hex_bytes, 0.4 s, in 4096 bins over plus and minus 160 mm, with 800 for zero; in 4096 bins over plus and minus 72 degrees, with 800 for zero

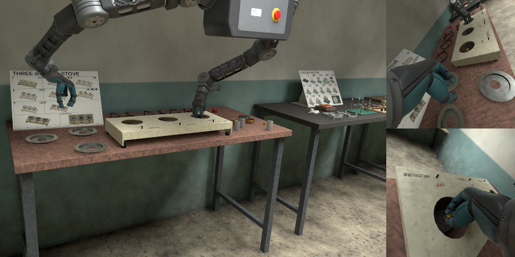R 64 432 1714, 0 100 1, -32 1 -95, 7, tips 14 35 124, 24 57 125, 5 57 125, -11 43 56. L -513 312 1361, 1 100 0, -47 0 -88, 27, tips 15 -26 125, 24 -68 125, 6 -68 125, -10 -40 66. Base. Camera 490, 2 27 96, 100 -6 0

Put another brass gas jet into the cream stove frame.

7FD7FB81180D801C21FFF8028197F57F57EE7F78017EE7F3800800800800800800800800800B7D800800800800800800800800800800800800800800800
